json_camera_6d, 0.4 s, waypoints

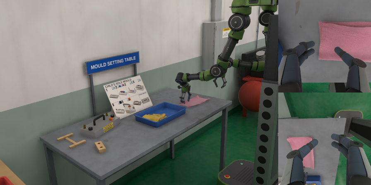R 733 -59 2404, 5 95 30, 76 16 -63, 35, tips 0 -26 146, 12 25 146, -12 25 146. L 413 74 2333, 6 95 30, 76 -24 61, 52, tips 0 35 145, 12 -34 147, -12 -34 146. Base. Camera 833, -5 -95 -30
{"right": {"position": [0.733, -0.059, 2.404], "rotation": [0.647, -0.259, 0.717, 0.761, 0.157, -0.630], "gripper": 0.035, "thumb": [0.000, -0.026, 0.146], "index": [0.012, 0.025, 0.146], "middle": [-0.012, 0.025, 0.146]}, "left": {"position": [0.413, 0.074, 2.333], "rotation": [-0.651, -0.196, 0.733, 0.757, -0.238, 0.609], "gripper": 0.052, "thumb": [0.000, 0.035, 0.145], "index": [0.012, -0.034, 0.147], "middle": [-0.012, -0.034, 0.146]}, "base": [0.000, 0.000, 0.000]}

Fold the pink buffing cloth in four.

{"right": {"position": [0.733, -0.059, 2.404], "rotation": [0.647, -0.259, 0.717, 0.761, 0.157, -0.630], "gripper": 0.035, "thumb": [0.000, -0.027, 0.145], "index": [0.012, 0.025, 0.146], "middle": [-0.012, 0.026, 0.146]}, "left": {"position": [0.415, 0.102, 2.341], "rotation": [-0.666, -0.193, 0.720, 0.744, -0.248, 0.621], "gripper": 0.052, "thumb": [0.000, 0.036, 0.145], "index": [0.012, -0.034, 0.147], "middle": [-0.012, -0.035, 0.146]}, "base": [0.000, 0.000, 0.000]}
